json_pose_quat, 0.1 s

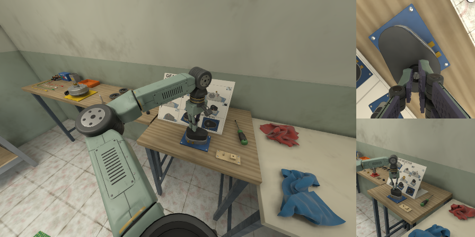R 690 -76 952, 0 0 -100, -57 82 0, 8. Base. Camera 242 1 1357, 78 1 -62, 1 -100 0
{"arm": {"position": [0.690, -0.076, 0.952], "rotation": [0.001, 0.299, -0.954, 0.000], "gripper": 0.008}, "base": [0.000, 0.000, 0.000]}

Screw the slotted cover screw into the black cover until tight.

{"arm": {"rotation": [0.001, 0.042, -0.999, 0.000], "gripper": 0.006}}
